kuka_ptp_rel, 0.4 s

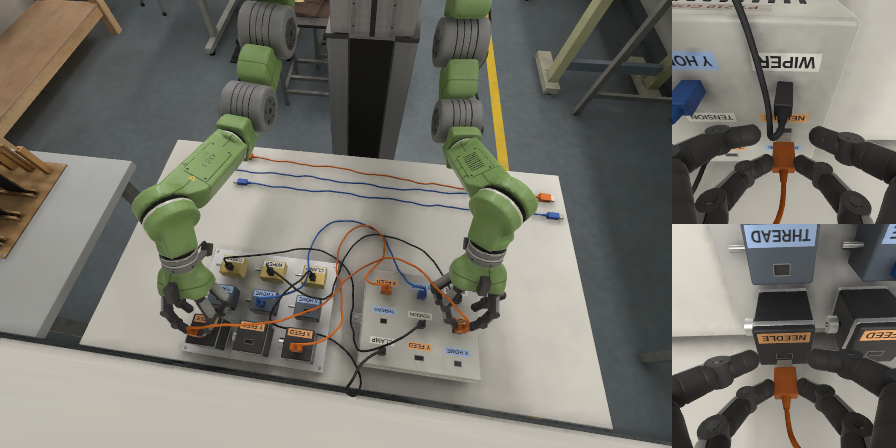R joints 7 45 8 54 156 93 56, 782 -270 935, 50 0 -87, 1 100 1, 35, tips 18 -26 131, 18 26 131, -18 17 147, -18 -15 146. L joints 6 22 23 72 149 106 51, 702 248 927, 50 1 -87, 1 100 2, 36, tips 18 26 130, 18 -26 131, -18 -16 146, -18 16 147. Torso joints 700. Base. Camera 865 35 1580, -46 -9 -89, -13 99 -3

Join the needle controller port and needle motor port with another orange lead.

R: PTP_REL {A1 0.31, A2 -0.47, A3 -0.21, A4 0.19, A5 0.87, A6 -0.58, A7 0.07}
R: GRIP(35.8)
L: PTP_REL {A1 -0.03, A2 -0.17, A3 -0.51, A4 -0.09, A5 0.49, A6 -1.07, A7 0.50}
L: GRIP(36.0)
